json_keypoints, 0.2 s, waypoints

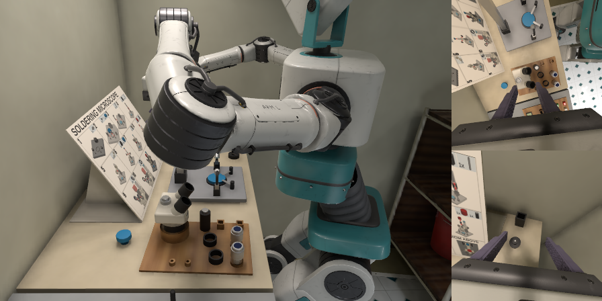R 693 -211 116, 60 20 -77, 40 -92 6, 104. L 330 260 238, 0 0 -100, -98 -18 0, 50. Base. Camera 50 805 535, 27 -86 -43, -95 -32 3
{"right": {"points": [621.3, -235.4, 209.1, 668.8, -154.1, 112.3, 717.8, -267.8, 120.3]}, "left": {"points": [330.3, 259.9, 357.7, 296.0, 253.4, 237.7, 364.6, 266.0, 237.8]}, "base": [0.0, 0.0, 0.000]}

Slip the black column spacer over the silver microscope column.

{"right": {"points": [645.2, -218.9, 192.6, 701.0, -135.3, 102.4, 740.9, -252.8, 103.5]}, "left": {"points": [330.3, 260.0, 357.8, 296.0, 253.5, 237.8, 364.7, 266.1, 237.9]}}
